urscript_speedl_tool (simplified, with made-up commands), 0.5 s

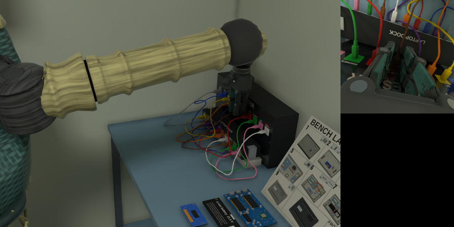R 268 705 1449, -1 100 0, -35 0 94, 22. Base. Camera 862, 1 45 89, 100 -2 0

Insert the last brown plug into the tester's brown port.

speedl(in_tool([0.001, 0.001, -0.036, 0.00, 0.00, 0.00]), a=5)
rq_move(205)
set_base([0.000, 0.000, 0.000])
